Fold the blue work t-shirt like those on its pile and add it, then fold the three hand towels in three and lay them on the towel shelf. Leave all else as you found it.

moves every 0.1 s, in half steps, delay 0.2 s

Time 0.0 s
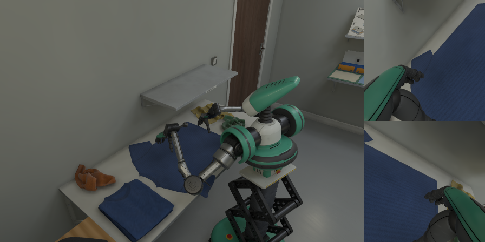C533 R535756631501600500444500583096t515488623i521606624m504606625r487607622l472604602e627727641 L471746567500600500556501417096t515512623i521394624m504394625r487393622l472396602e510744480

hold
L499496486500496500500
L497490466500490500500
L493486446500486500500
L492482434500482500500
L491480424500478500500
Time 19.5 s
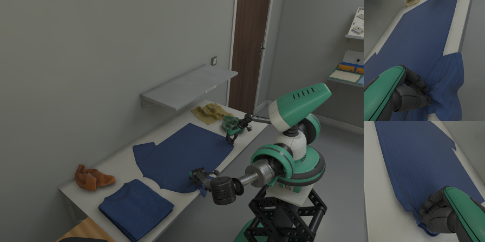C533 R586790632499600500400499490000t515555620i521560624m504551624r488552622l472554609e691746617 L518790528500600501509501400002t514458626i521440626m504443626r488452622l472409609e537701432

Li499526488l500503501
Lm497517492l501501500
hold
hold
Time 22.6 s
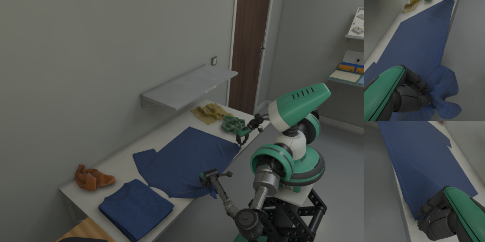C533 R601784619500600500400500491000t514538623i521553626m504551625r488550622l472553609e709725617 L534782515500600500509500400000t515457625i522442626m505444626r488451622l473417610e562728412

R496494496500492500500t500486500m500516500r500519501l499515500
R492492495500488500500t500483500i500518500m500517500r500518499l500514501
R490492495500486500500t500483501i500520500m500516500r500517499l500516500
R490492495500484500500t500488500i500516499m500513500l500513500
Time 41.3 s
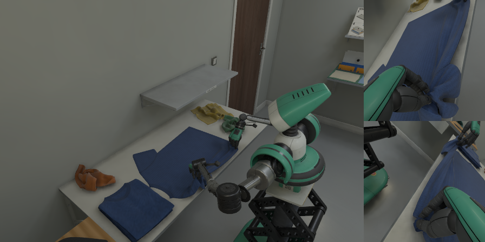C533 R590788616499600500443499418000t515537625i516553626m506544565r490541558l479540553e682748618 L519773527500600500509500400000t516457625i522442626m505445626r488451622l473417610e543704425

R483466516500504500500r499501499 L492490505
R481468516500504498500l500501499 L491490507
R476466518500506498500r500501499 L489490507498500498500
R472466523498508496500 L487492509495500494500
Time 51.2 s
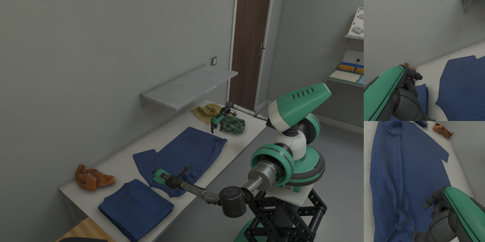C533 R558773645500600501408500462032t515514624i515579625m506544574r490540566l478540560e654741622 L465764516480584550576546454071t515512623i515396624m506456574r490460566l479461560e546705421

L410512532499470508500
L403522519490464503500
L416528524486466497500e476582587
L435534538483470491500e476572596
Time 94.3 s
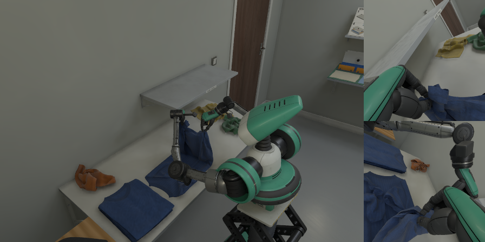C533 R531723574481598504403482483000t516544624i517560626m507545563r490543556l478542551e627732595 L496723598505596529494529405000t515464625i517449625m506455563r490457556l478458551e493725488

R518498526500502500500 L521498528 B496512504
R516498525 L518500524 B496512504
R516500523 L516498525500500500500 B496511503
R514500521500502500500 L514498523 B497511503
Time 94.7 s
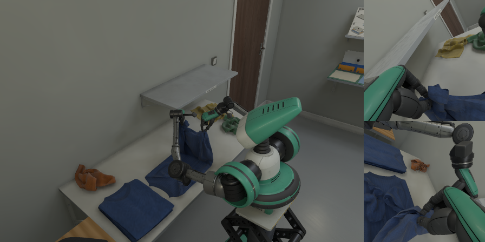C533 R531723574481598504403482483000t516544624i517560626m507545563r490543556l478542551e627732592 L496723598504595530494530405000t515464625i517449625m506455563r490457556l478458551e493724487

R514500521 L516500523500502500500 B497510503
R514500521 L514500521 B497509503
R512498517 L512498519 B497508502
R511498515 L512498517 B498508502
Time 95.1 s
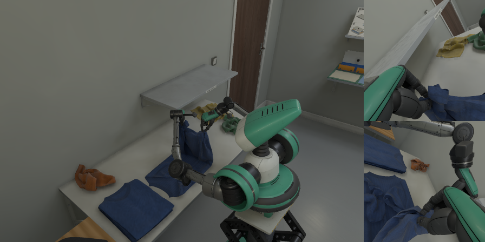C533 R531723574481598504403482483000t516544624i517560626m507545563r490543556l478542551e628732588 L496723598504595530494530405000t515464625i517449625m506455563r490457556l478458551e494722485

R509500515 L511498515 B498507502
R507500513502502500500 L507500513 B498506502
R507498511 L507500513500502500500 B498506502
R509498509 L509498511 B499505501
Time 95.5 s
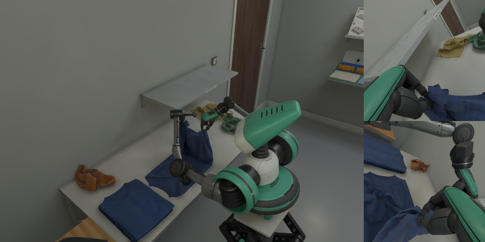C533 R531723574481598504403482482000t516544624i517560626m507545563r490543556l478542551e628732585 L496723598504595530494530405000t515464625i517449625m506455563r490457556l478458551e495721485

R507500507 L507498507 B499504501
R505500506 L505498506 B499503501
R502500504 L505500506
R502498502 L502498502
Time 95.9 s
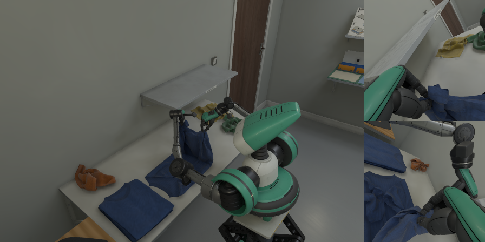C533 R531723574481598505403482483000t516544624i517560626m507545563r490543556l478542551e629731583 L495723598504595530494530405000t515464625i517449625m506455563r490457556l478458551e495720485

B500501500
hold
hold
hold
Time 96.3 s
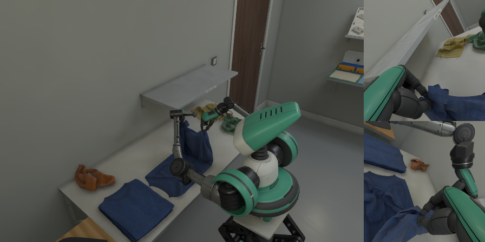C533 R531723574481598505403482483000t516544624i517560626m507545563r490543556l478542551e629731582 L496723598504595530494530405000t515464625i517449625m506455563r490457556l478458551e496719484

hold
hold
hold
hold
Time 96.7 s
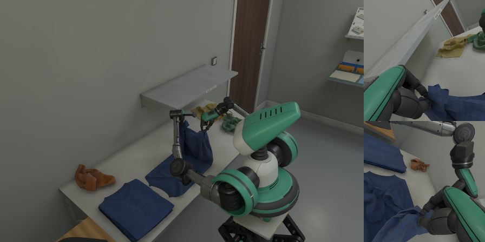C533 R530723574481598505403482483000t516544624i517560626m507545563r490543556l478542551e629731582 L495723598504595530494530405000t515464625i517449625m506455563r490457556l478458551e496719484

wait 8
R493504491502500500500 L493504491
R484510479502500498500 L484510479502500498500
R477514470504500496500 L477514470504500496500
R473516466504502496500 L473518466504498496500
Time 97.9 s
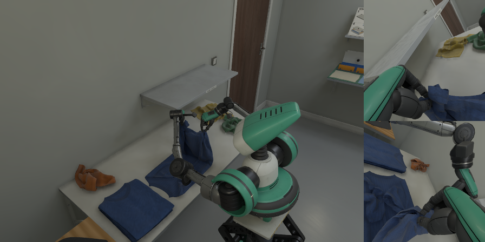C533 R530723574481598505403482483000t516544624i517560626m507545563r490543556l478542551e628732582 L495723597504595530494530405000t515464625i517449625m506455563r490457556l478458551e495720484

R471518462506502497500 L473520464502498496500
R468522461506500497500 L471522462501500494500
R466524459506500495500 L468526459503500494500
R464528455506502495500 L464530455503498494500
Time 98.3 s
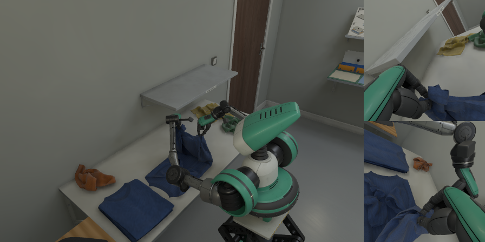C533 R525727567484598508403485483000t516544624i517560626m507545563r490543556l478542551e622733582 L490727590506595532496532405000t515464625i517449625m506455563r490457556l478458551e491726477

R462532451508502495500 L462532451503498494500
R461534449508502495500 L462534451505500493500
R461536449507500493500 L462538451505500493500
R461538449507500493500 L462540451503498494500
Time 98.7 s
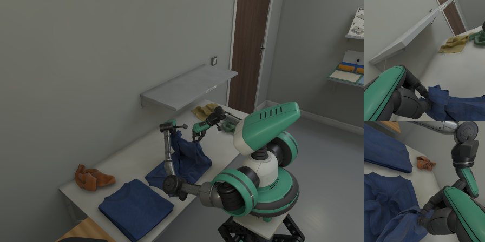C533 R516734557488598514402490483000t516544624i517560626m507545563r490543556l478542551e611735581 L482734580510593535499535406000t515464625i517449625m506455563r490457556l478458551e486735465

R459542449508502495500 L460542451503498492500
R459544449508502495500 L462544451505498492500
R462546451507502493500 L462546451505500492500
R462546451507502493500 L462548451503500494500
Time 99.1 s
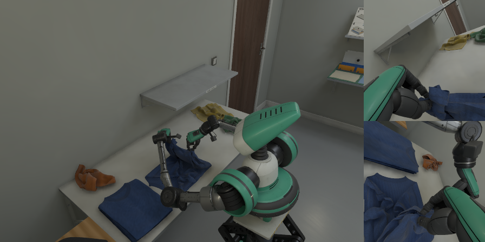C533 R509741548492598518401495484000t516544624i517560626m507545563r490543556l478542551e602736578 L474741572514592538501538407000t515464624i517449625m506455563r490457556l478458551e485741457

R464548451508502495500 L464548453503498494500
R464550453510502495500 L466550455503498494500
R466552455510502495500 L466552457503500494500e502518460
R466552457509502493500 L466554459502500496500
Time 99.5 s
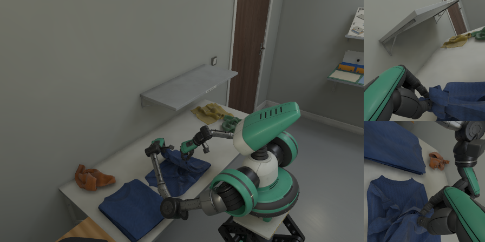C533 R500753537498597524401501485000t516544624i517560626m507545563r490543556l478542551e589739571 L466752560519589541504541409000t515464624i517449625m506455563r490457556l478458551e486749445

R468552459507502493500 L468554461502500496500
R470552460508502495500 L471552462503500494500
R473552462508502495500 L473552464
R475550466508502495500 L475550466502498496500
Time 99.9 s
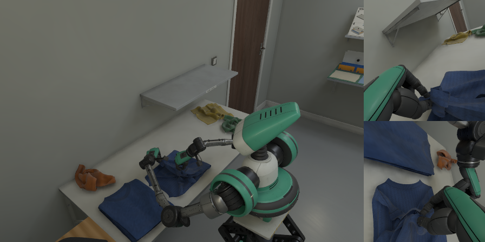C533 R494762529502595530401507487000t516544624i517560625m507545563r490543556l478542551e582741566 L460762553522588543506542410000t515464624i517449625m506455563r490457556l478458551e486751439

R477546470508500495500 L477548470502498496500
R479544472508500495500 L477544472502500496500
R482542474506502497500 L482540478502500496500
R484538477504502498500e482502476 L484538479
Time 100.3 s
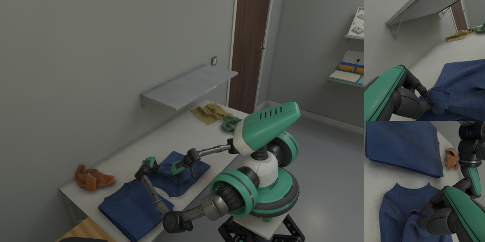C533 R489773523507593535401511489000t516544624i517560625m507545563r490543556l478542551e576743559 L454773546524586544508544411000t515464624i517449625m506455563r490457556l478458551e489755435

R486532481504500498500e484500479 L486534483502500498500
R489526485504500498500e486500481 L489526485502500498500
R493518491 L495516490
hold
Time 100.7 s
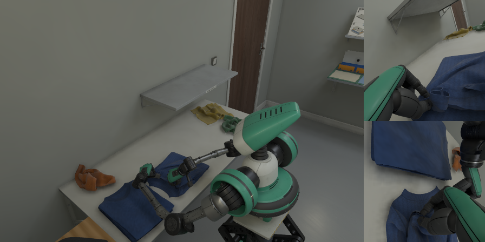C533 R485781518509592539402514490000t516544624i517560625m507545563r490543556l478542551e571743554 L451781542526585546509545411000t515464624i517449625m506455563r490457556l478458551e490756434

hold
hold
hold
hold
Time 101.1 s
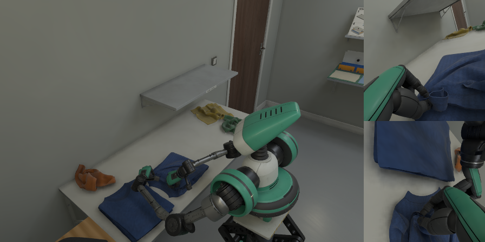C533 R484783517510591539402515490000t516544624i517560625m507545563r490543556l478542551e570744552 L450783541527585546509545411000t515464624i517449625m506455563r490457556l478458551e491757434

R502500498t502520491 L498500500i504521490
R504500496t501510495i501488495m500500502r500499502l500499501 L496502502t502487495i502510495m500501502r500501502l500501501
R504502496t499489500i499505499m500499503r500497506l501499503 L496502502t500505499i499490500m500500506r500501503l501501503
R504502496t499475500i498516500m500499509r500498508l501498507 L496502502t500518500i498476500m500501510r500502508l501503506
R502502496t500473500i499519500r500499507l500499504 L496502500t500522501i498474500r500502507l501502507
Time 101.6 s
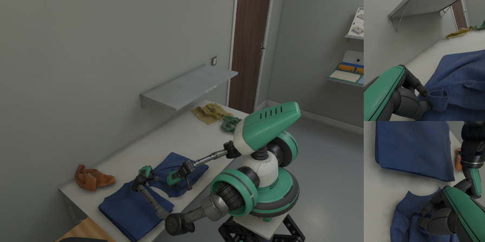C533 R485783516510591539402515490000t516542624i516559625m507545564r490543557l478541551e571744552 L449783541527585546509545411000t515464624i517448625m506456564r490458557l478459551e491757434

R502502496t500481500i499514501 L496502502
R504502496t500492500i500505500m499500504r500500502l500500502 L496502502t500507500i500494500m500500502r500501503l500500502
R504502496t500498500 L496502502t500501500r500500502l500500501
R504502496r500499501 L496502502
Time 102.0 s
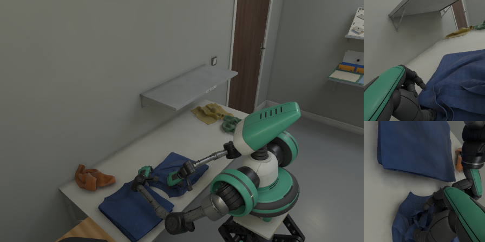C533 R485784515510591539402515490029t515517624i515578625m507544572r490541565l478540556e571744552 L448784541527585546509545411030t515484625i515422625m506456573r490460565l479461559e491757436

R504502496l500500501 L496502502
R504502496 L496502500
R504502496 L496502500
R504502496l501500501 L496500502
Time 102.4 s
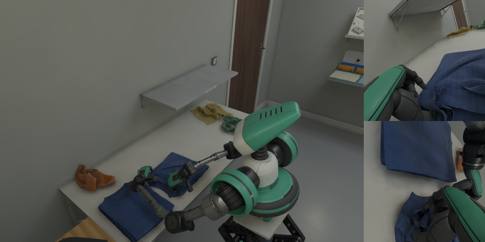C533 R486784515510591539402515490030t515516624i515578625m506544574r490540566l478540559e571745552 L447785542527585546509545411030t515484625i515423626m506456574r490460566l478461559e490756437

R504502496 L496502502
hold
hold
L500498500
